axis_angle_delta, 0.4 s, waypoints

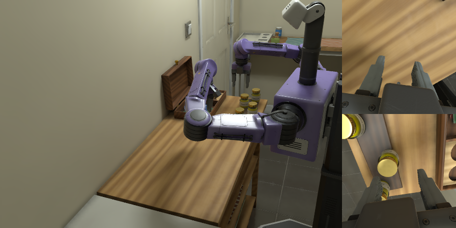R 448 -347 941, 1 0 -100, 99 16 1, 63. L 463 72 972, 13 -10 -99, -61 -80 0, 49. Base. Camera -167 1277 1642, 50 -74 -45, -85 -53 -7

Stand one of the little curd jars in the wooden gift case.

right position: -2.3 0.3 -1.4; rotation: -0.19 0.98 -0.07 0.6
left position: 0.0 0.0 0.0
base: 0.0 0.0 0.0
